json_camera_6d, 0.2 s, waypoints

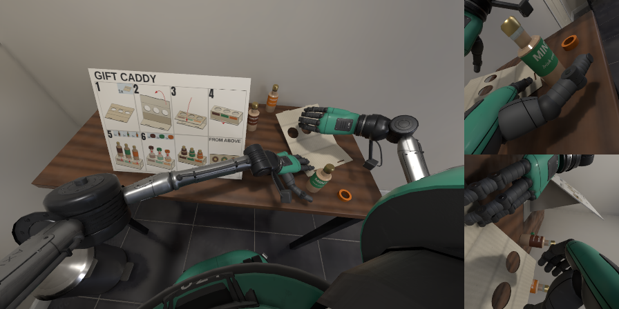R 271 -108 574, -19 -32 93, -98 0 -20, 61, tips 15 5 125, 21 82 126, 4 79 126, -12 79 122, -28 83 109. L 184 84 576, 12 52 84, -90 41 -13, 84, tips 116 -44 45, 27 -141 101, -1 -145 110, -21 -133 108, -17 -39 55. Base. Camera 487, 3 -60 -80
{"right": {"position": [0.271, -0.108, 0.574], "rotation": [-0.063, 0.947, 0.315, -0.980, 0.002, -0.200], "gripper": 0.061, "thumb": [0.015, 0.005, 0.125], "index": [0.021, 0.082, 0.126], "middle": [0.004, 0.079, 0.126], "ring": [-0.012, 0.079, 0.122], "little": [-0.028, 0.083, 0.109]}, "left": {"position": [0.184, 0.084, 0.576], "rotation": [0.412, 0.749, -0.520, -0.904, 0.409, -0.127], "gripper": 0.084, "thumb": [0.116, -0.044, 0.045], "index": [0.027, -0.141, 0.101], "middle": [-0.001, -0.145, 0.110], "ring": [-0.021, -0.133, 0.108], "little": [-0.017, -0.039, 0.055]}, "base": [0.000, 0.000, 0.000]}

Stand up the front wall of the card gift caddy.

{"right": {"position": [0.270, -0.117, 0.572], "rotation": [-0.160, 0.964, 0.213, -0.980, -0.129, -0.149], "gripper": 0.042, "thumb": [0.015, 0.016, 0.125], "index": [0.021, 0.071, 0.126], "middle": [0.004, 0.073, 0.126], "ring": [-0.012, 0.074, 0.122], "little": [-0.028, 0.074, 0.109]}, "left": {"position": [0.178, 0.089, 0.586], "rotation": [0.425, 0.737, -0.526, -0.903, 0.390, -0.182], "gripper": 0.069, "thumb": [0.116, -0.044, 0.045], "index": [0.027, -0.140, 0.101], "middle": [0.002, -0.135, 0.118], "ring": [-0.017, -0.125, 0.114], "little": [-0.017, -0.039, 0.055]}, "base": [0.000, 0.000, 0.000]}
